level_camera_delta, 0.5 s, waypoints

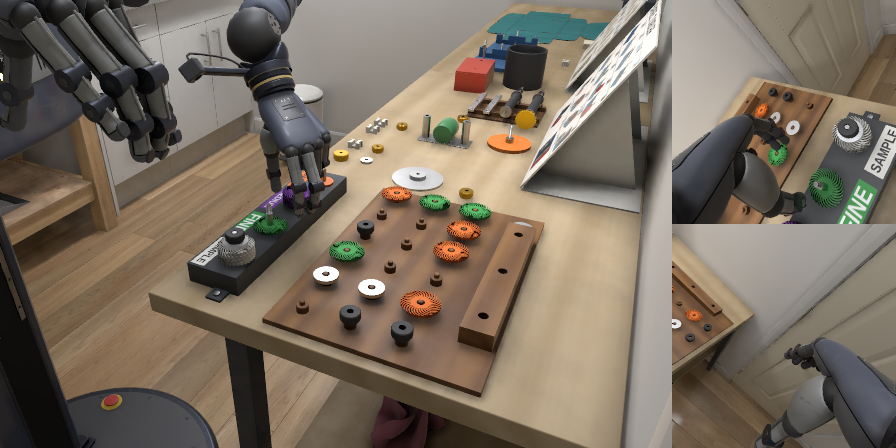R -170 140 370, 0 100 0, 96 0 -27, 96, tips 15 -12 123, 21 106 124, 4 106 125, -13 107 122, -28 104 102. L -66 377 710, 0 100 0, -56 0 83, 64, tips 15 -7 124, 24 -86 125, 7 -86 126, -10 -40 64, -22 -39 59. Base. Camera 472, 0 51 86, 100 1 0

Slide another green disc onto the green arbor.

R501500500 L577529470500500500501t500500500i500500500m500500500r500500502l500500500 B500500500
